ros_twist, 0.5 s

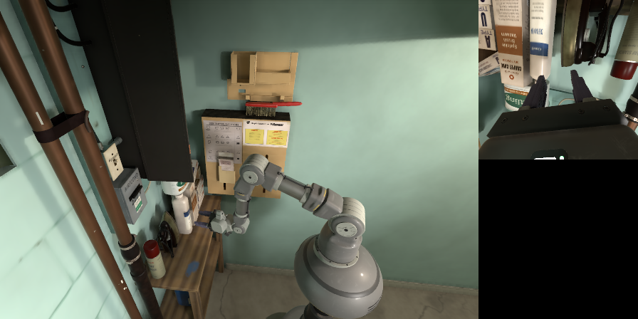R 581 298 1062, 84 49 -22, -54 79 -29, 48. Camera -200 672 1973, 65 -52 -55, -62 -78 0

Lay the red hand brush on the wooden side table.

twist: {linear: {x: -0.021, y: -0.164, z: 0.190}, angular: {x: -0.45, y: -0.14, z: -0.54}}
gripper: {position: 0.048}
